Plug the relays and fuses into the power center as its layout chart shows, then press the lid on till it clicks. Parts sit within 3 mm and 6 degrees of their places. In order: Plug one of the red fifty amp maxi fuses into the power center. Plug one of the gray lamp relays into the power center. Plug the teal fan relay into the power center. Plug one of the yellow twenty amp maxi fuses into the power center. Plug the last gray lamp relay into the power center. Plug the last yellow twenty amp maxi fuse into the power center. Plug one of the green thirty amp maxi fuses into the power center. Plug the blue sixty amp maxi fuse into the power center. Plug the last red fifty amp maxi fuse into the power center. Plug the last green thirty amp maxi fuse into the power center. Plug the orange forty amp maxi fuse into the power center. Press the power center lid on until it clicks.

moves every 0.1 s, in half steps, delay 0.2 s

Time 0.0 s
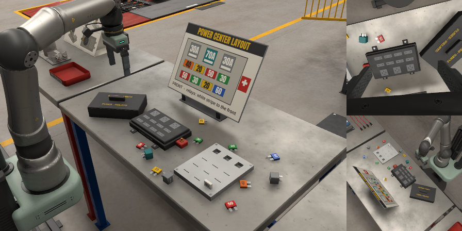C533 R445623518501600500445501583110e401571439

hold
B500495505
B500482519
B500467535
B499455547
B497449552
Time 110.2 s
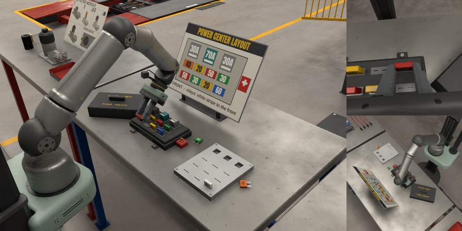C533 R456681528447571454435500576028e453582494

hold
R500498500498500500510
R500498500498500500507
R500498500500500500500
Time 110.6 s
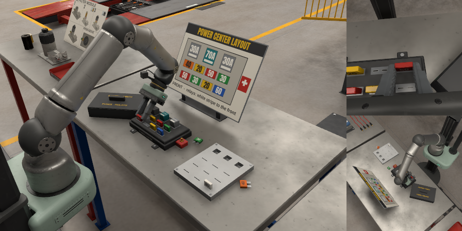C533 R456681528447572454435500576028e453582494

hold
hold
hold
R504486503
R509468506498502498500
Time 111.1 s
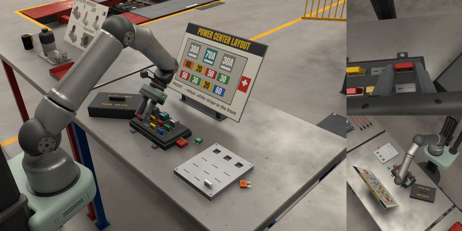C533 R456681528447571454435501576035e453582494

R518458504495516485500
R524458501489532471500
R530468494485546460500
R535480487485556454506
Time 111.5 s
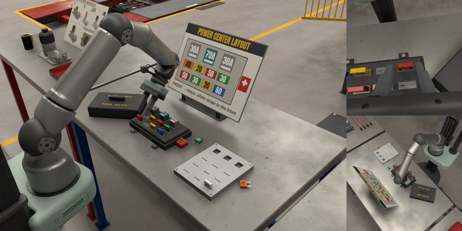C533 R458675529449573455439505579035e451578492

R541486480485562454500
R547492477487564455500
R554496472490566457500
R560498467492568460500
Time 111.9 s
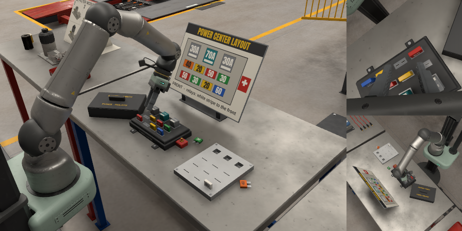C533 R466669526458584466482529594041e444569488

R565502462493570462500
R567504462497570465500
R567506460500572467500
R569510459502572470500
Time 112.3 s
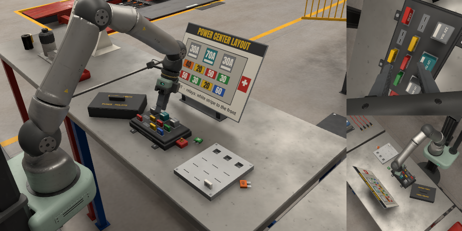C533 R481669518473594480548531582041e439563481

R567512460505574473500e494492489
R562512463507574475500
R558512467511574478500
R553514468514576480500
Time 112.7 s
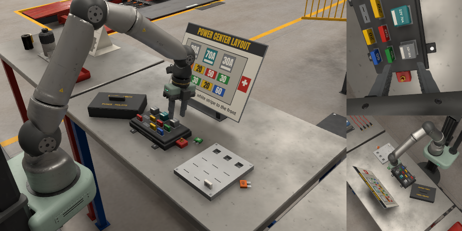C533 R496672509488599494590514542041e438561478

R546516473516576483500
R537516479519574485500
R530518484523574488500
R525520487522572490500
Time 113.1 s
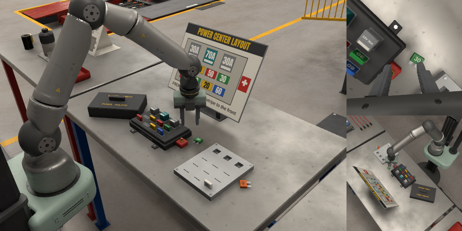C533 R506674503501600506600500492041e438560476

R515520495518554493500
R507518497513532496500
R502512498506516499500
hold
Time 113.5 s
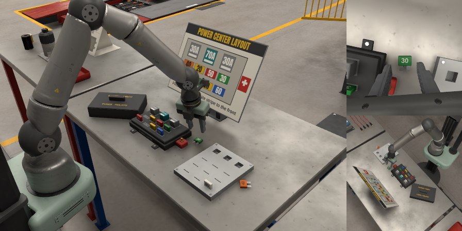C533 R512679500515597519581499441041e439560473

hold
hold
R501524504500498498500
R503546507
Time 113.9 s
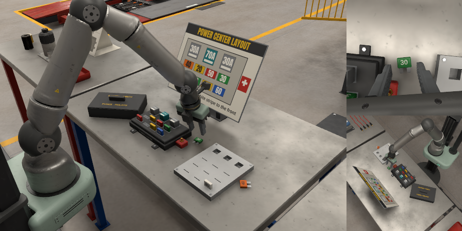C533 R512680500516597520578500438041e440560473

R503548505502498500500
R503536505
R502524502500500500500
R500516502
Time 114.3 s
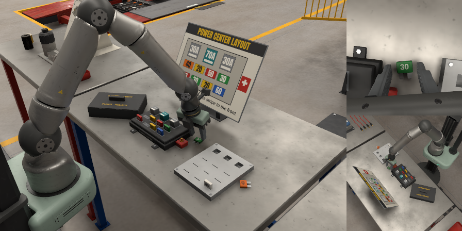C533 R513689501516596521579500439041e446564474

R500508500
hold
hold
R500502500500500500460
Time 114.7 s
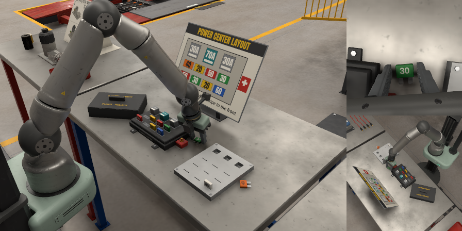C533 R513692501516596521579500439041e447565474

hold
hold
hold
hold
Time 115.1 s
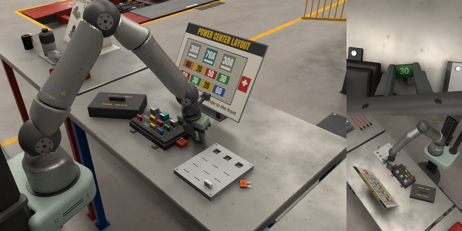C533 R512692502516596521579500439028e447565474

hold
R502488500
R502474500498498500500
R504452503498484500500e475484501
R507440505496464501500
R512450511493442503500
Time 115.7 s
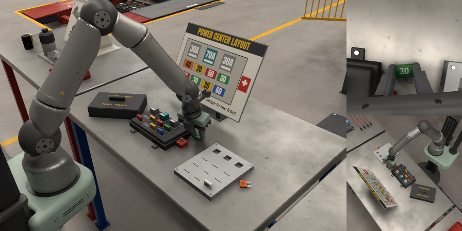C533 R513688502516597520581499441028e446564474

R519468516493424503500
R526486522495416503500
R530498524497416504500
R532514525502416502500
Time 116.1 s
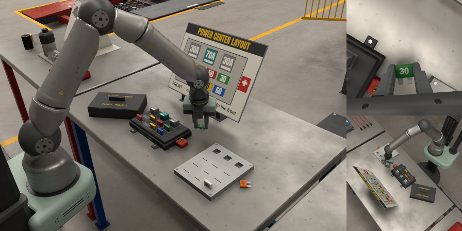C533 R517678505502598521600499494028e448565472

R530528522505418503500
R525546519507426504500
R517556516508440502500
R511546508506466499500
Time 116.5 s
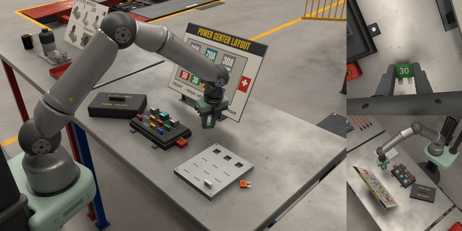C533 R523682510488597520588501548028e458573471

R504528503
R500516500
R500508500
hold
